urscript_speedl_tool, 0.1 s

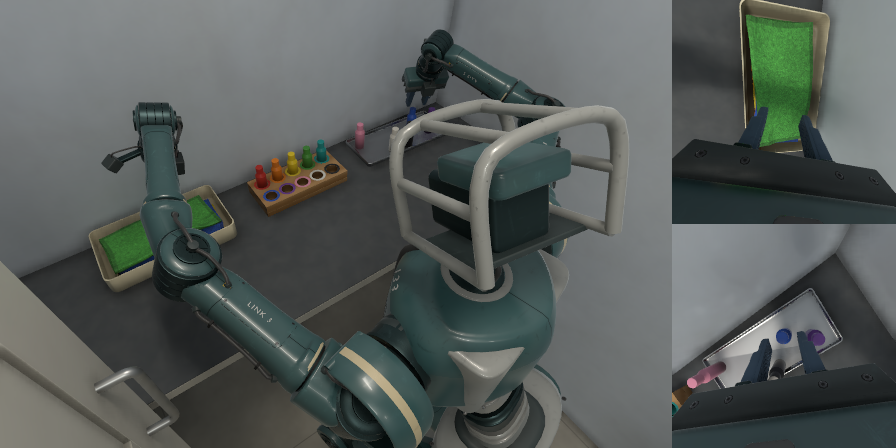R 222 667 1069, -7 93 37, 98 0 19, 37. L -382 627 643, -27 96 6, -39 -16 91, 44. Base. Camera 781, -1 75 67, 100 2 0

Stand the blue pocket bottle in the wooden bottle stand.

speedl(in_tool([-0.008, -0.004, 0.038, 0.00, 0.00, 0.00]), a=5) # right
rq_move(170) # right
speedl(in_tool([0.000, 0.000, 0.000, 0.00, 0.00, 0.00]), a=5) # left
rq_move(153) # left
set_base([0.000, 0.000, 0.00])
